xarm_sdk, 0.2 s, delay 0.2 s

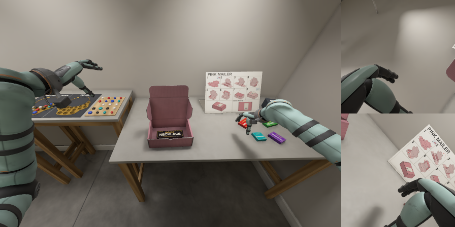R 602 -400 107, 0 1 -100, 100 5 0, 81, tips 13 -9 103, 17 88 104, 3 88 106. L 561 255 382, 68 -19 -71, -68 19 -71, 81, tips 13 10 103, 18 -89 104, 3 -89 105. Base. Camera 173 -2 544, 78 -2 -62, -2 -100 0
right.set_servo_cartesian([602.0, -399.7, 107.3, -180.0, -0.3, 93.1])
right.set_gripper_position(850)
right.move_thumb(13.0, -9.3, 103.5)
right.move_index(17.5, 88.3, 104.3)
right.move_middle(3.1, 88.0, 105.6)
left.set_servo_cartesian([560.9, 254.6, 382.3, -134.9, 0.0, -105.8])
left.set_gripper_position(850)
left.move_thumb(13.4, 10.3, 103.3)
left.move_index(17.9, -89.0, 104.3)
left.move_middle(3.3, -89.1, 105.4)
base.move(0.0, 0.0, 0.0)

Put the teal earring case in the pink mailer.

right.set_servo_cartesian([611.3, -509.0, 107.8, -179.9, 0.2, 93.4])
right.move_thumb(13.1, -9.3, 103.5)
right.move_index(17.4, 87.4, 104.4)
left.set_servo_cartesian([560.9, 254.5, 382.3, -134.9, 0.0, -105.8])
left.move_thumb(13.2, 9.7, 103.6)
left.move_index(18.4, -90.4, 103.9)
left.move_middle(3.3, -89.0, 105.4)
